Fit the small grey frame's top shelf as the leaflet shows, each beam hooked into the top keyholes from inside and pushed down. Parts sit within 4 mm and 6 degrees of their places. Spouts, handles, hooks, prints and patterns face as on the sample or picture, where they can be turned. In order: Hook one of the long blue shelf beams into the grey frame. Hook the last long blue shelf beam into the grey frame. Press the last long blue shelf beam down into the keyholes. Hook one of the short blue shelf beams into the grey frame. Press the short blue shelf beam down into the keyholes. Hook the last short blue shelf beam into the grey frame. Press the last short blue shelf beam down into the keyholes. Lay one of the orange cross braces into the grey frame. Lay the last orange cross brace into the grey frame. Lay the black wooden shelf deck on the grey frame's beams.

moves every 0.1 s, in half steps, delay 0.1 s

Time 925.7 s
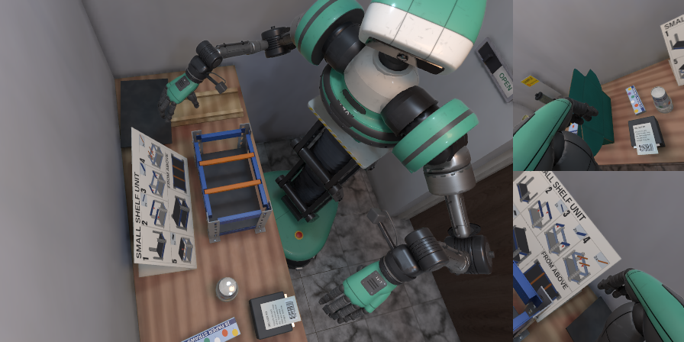C565 R464746410495600496416493447095t515491624i521601626m504602626r488602622l472602604e542733479 L571700269500600500582500558096t515512623i521394624m504394625r487393622l472396602e655706290

R456534557500538502500
R456540557500538502500
R456548557501538502500
R456556557501538502500
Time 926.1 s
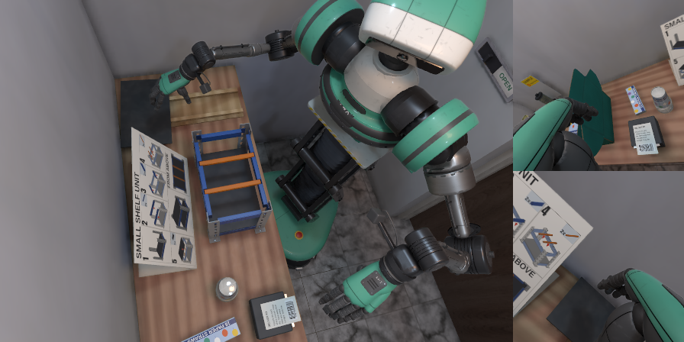C565 R454754422493600497404493472095t515491624i521601626m504602626r488602622l472602604e546735477 L571700269500600500582500558096t515512623i521394624m504394625r487393622l472396602e655706290

R455564556501538502500
R456574557500536500500
R457582553500534500500
R461590548501528502500
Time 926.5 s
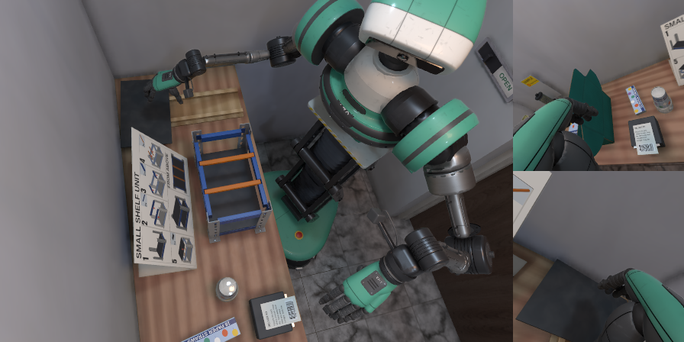C565 R445769435493600499400493499095t515491624i521601626m504602626r488602622l472602604e548738473 L571700269500600500582500558096t515512623i521394624m504394625r487393622l472396602e655706290

R467592541501522502500
R475588533501514502500
R482580522501508502500
R488566514
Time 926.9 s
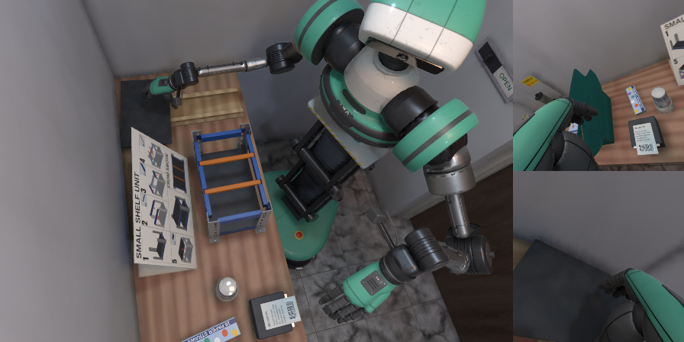C565 R438788443492600501401492513095t515491624i521601626m504602626r488602622l472602604e547740468 L570700269500600500582500558096t515512623i521394624m504394625r487393622l472396602e655706290

R492548508
R497526503
hold
hold
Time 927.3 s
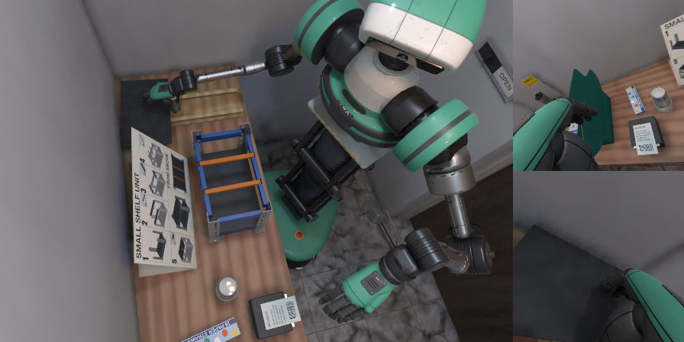C565 R437797444491600502401491514095t515491624i521601626m504602626r488602622l472602604e546741465 L570700269500600500582500558096t515512623i521394624m504394625r487393622l472396602e655706290

R500498500
hold
Rt517510502i500505498m500504500r500501499
Rt547538496i502523489m500517498r499509497l499502499
Rt558567478i505538477m501535489r498522492l496507496
Rt536584459i505534476m501542479r496531485l492512491
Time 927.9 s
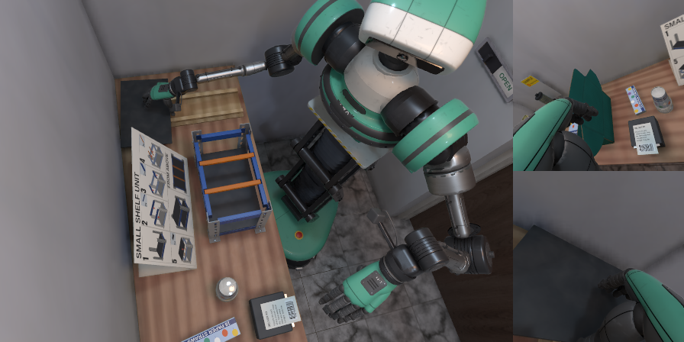C565 R437796444491600502401491514089t536503626i521606624m503609625r487605621l472602603e546741465 L571700269500600500582500558096t515512623i521394624m504394625r487393622l472396602e655706290

Rt496577455m501531480r496527484l490517485
Rt478548471m500514489
Rt485517491i501505495m500504496r499510491l496508492
Rt493502502i501502498m500491507r499504496l498503496
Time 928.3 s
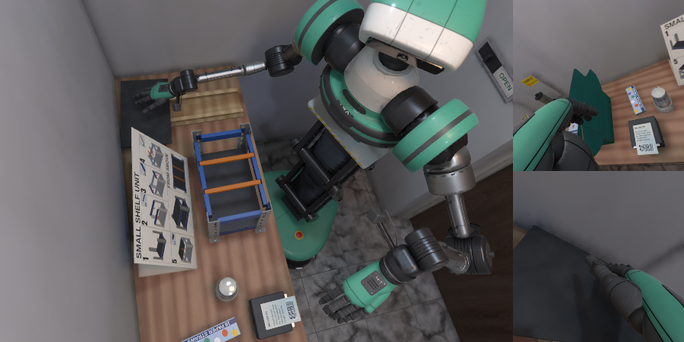C565 R437796444491600502401491514032t565598577i526637604m504651604r483639604l462618592e546741465 L571700269500600500582500558096t515512623i521394624m504394625r487393622l472396602e655706290

Rt495492510i502492507m500452523r501476515l500494504
Rt488486515i502479516m501404503r505420515l506456516
Rt480482514i502474517m501404455r507399474l514424493
Rt478487508m500444441r506430440l515430459
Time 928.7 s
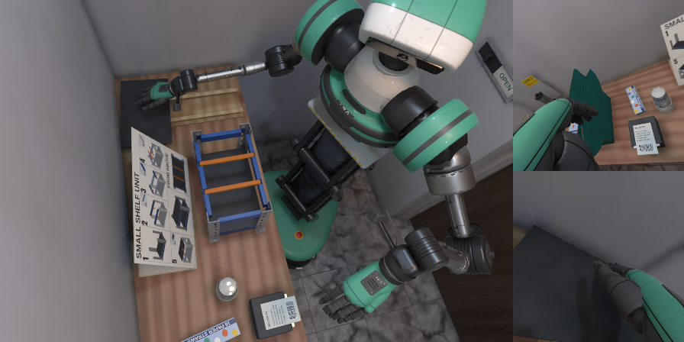C565 R437796444491600502401491514004t554594586i528630611m505596626r485608620l463606601e546741465 L571700269500600500582500558096t515512623i521394624m504394625r487393622l472396602e655706290

Rt485492504i500490505m500487459l517468453
Rt495497499l505496471
Rt499497500m500500495l500500492
R496500499i500499500r500500498l500501496
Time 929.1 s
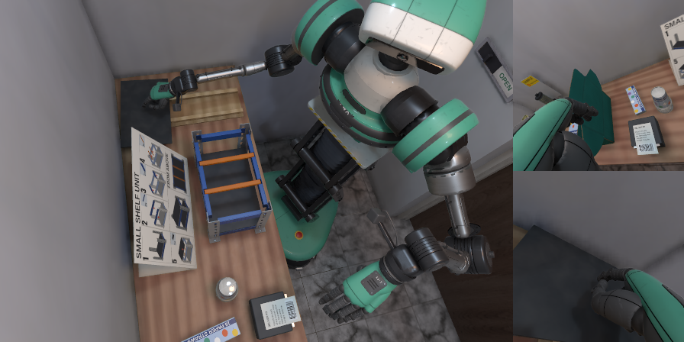C565 R437796444491600502401491514000t532580595i529611622m505540566r491538560l478537559e546741465 L571700269500600500582500558096t515512623i521394624m504394625r487393622l472396602e655706290

R476504498498500500500t500498501
R450508493
R424514491
R410516487
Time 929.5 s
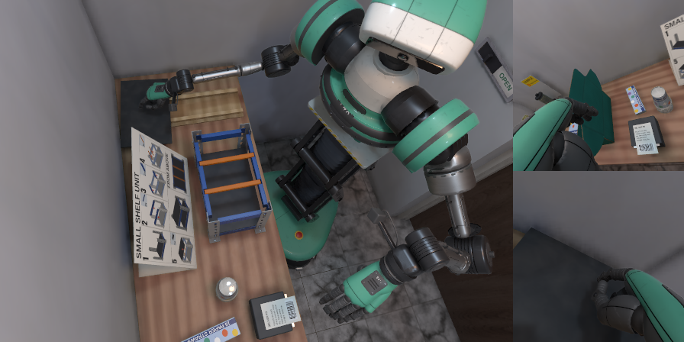C565 R432797444491600501401491514000t533578594i529610622m505540564r491538559l478538555e541740463 L571700269500600500582500558096t515512623i521394624m504394625r487393622l472396602e655706290

R418514489500500500500
R436510492
R456506493
R470504496
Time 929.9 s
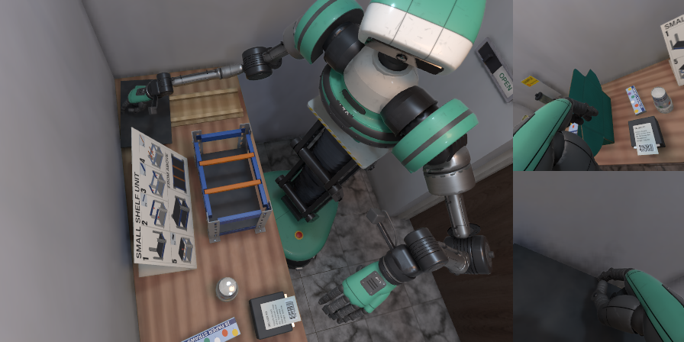C565 R415801442492600501401492514000t533578594i529610622m505540564r491538559l478538555e524733454 L570700269500600500582500558096t515512623i521394624m504394625r487393622l472396602e655706290

R484510498
R494518499
R498526500498500500500
R500526500
